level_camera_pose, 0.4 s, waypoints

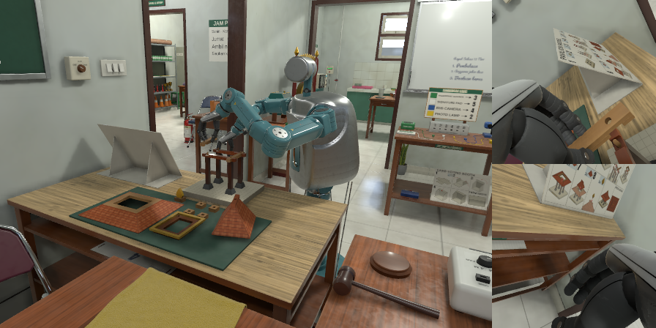R -107 514 1830, 0 100 0, -99 0 -11, 29, tips 15 25 124, 21 69 125, 4 69 125. L -156 325 1405, -8 100 5, 95 9 -31, 15, tips 15 -30 124, 22 -59 126, 4 -60 125. Base. Camera 592, 1 30 95, 100 -2 0
R473629707500600500401500489029t500500500i500500500m500500500 L461581601492600505595509469015t500500500i500500500m500500500 B500500500

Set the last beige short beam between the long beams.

Rt500499500m500499500 L465587618493600506588509454001t501494499i500503500m500502499
